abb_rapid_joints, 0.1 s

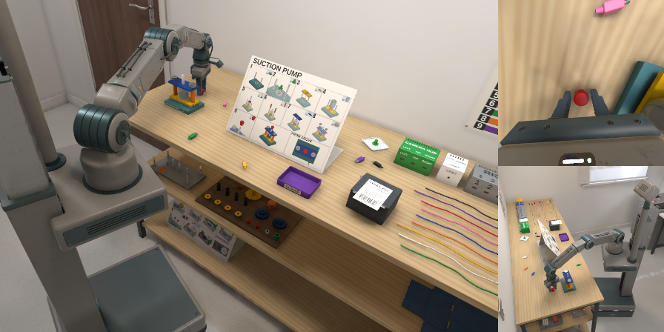R joints -40 68 -3 43 3 69 89, 606 445 19, -1 0 -100, -78 -62 1, 38. Torso joints 502. Base. Camera -116 -841 751, 49 61 -62, 81 -58 7
MoveAbsJ [-39.9,68.5,-2.6,43.4,3.0,68.6,89.4], vmax, fine, tool0;
g_MoveTo 38.2;
Set_torso [502.4];
Set_base [0.0,0.0,0.0];

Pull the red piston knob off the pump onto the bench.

MoveAbsJ [-39.9,68.5,-2.6,43.3,3.0,68.6,89.4], vmax, fine, tool0;
g_MoveTo 38.1;
